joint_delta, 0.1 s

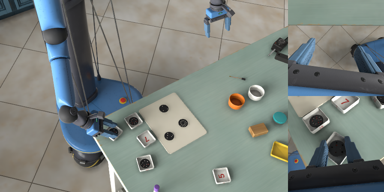R joints 35 -4 72 52 -69 78, 432 -261 21, 51 54 -67, 73 -68 0, 41. L joints 30 4 99 9 -91 124, 467 402 150, 25 -3 -97, -44 -89 -9, 94. Torso joints 845. Base. Camera 989 -751 1342, -36 44 -82, 74 67 3

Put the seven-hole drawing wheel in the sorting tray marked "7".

R482491535459502546496 L501500501500499500500 B500500500
